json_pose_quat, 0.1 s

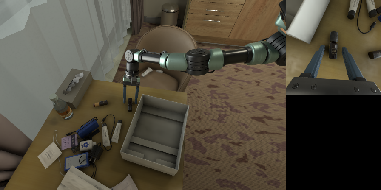R 386 -465 22, 44 19 -88, 59 -79 13, 48. Camera 726 -122 740, -47 -35 -81, -59 81 -2
{"arm": {"position": [0.386, -0.465, 0.022], "rotation": [0.016, -0.914, -0.321, -0.248], "gripper": 0.048}}

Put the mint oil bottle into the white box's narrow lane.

{"arm": {"rotation": [0.017, -0.912, -0.325, -0.248], "gripper": 0.008}}
